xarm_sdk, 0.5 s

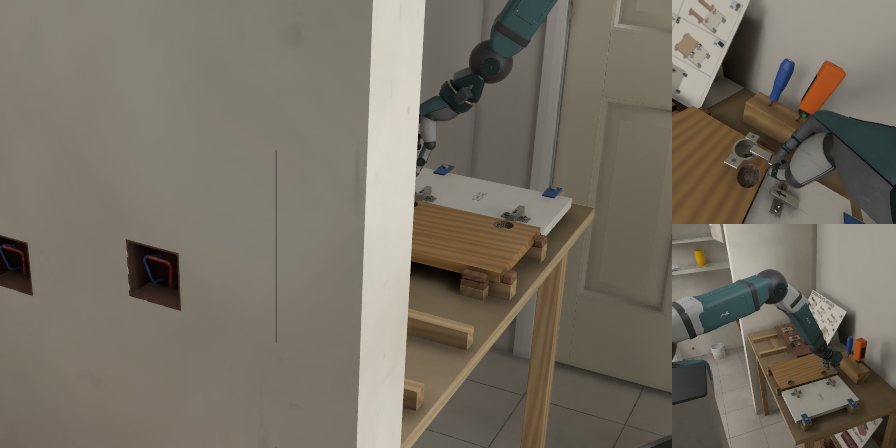R 328 -619 105, 29 1 -96, 0 -100 -1, 3, tips 15 33 124, 16 60 125, 7 44 64. Base. Camera 2023 150 825, -80 -43 -41, -48 87 2
arm.set_servo_cartesian([328.1, -619.2, 105.5, -179.4, -16.8, -0.2])
arm.set_gripper_position(30)
arm.move_thumb(15.3, 33.5, 124.3)
arm.move_index(15.6, 59.6, 125.4)
arm.move_middle(6.7, 44.2, 63.6)
base.move(0.0, 0.0, 0.0)

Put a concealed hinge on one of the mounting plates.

arm.set_servo_cartesian([329.1, -619.2, 105.3, -179.4, -16.7, -0.2])
arm.set_gripper_position(0)
arm.move_thumb(17.2, 51.4, 117.7)
arm.move_index(18.6, 41.6, 118.5)
arm.move_middle(6.7, 44.2, 63.5)
base.move(-49.5, 0.0, -0.1)
